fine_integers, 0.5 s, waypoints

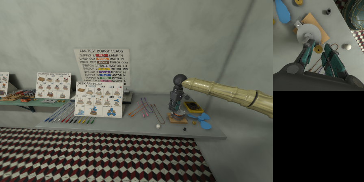R 722 -287 113, 0 1 -100, -49 87 1, 31. Base. Camera 142 0 559, 89 1 -46, 1 -100 0
72152,-28699,11287,8020,-30354,-112,3144,0,0,0

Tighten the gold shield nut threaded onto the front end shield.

72183,-28630,11259,9658,-29868,-125,1968,-6,1,-3
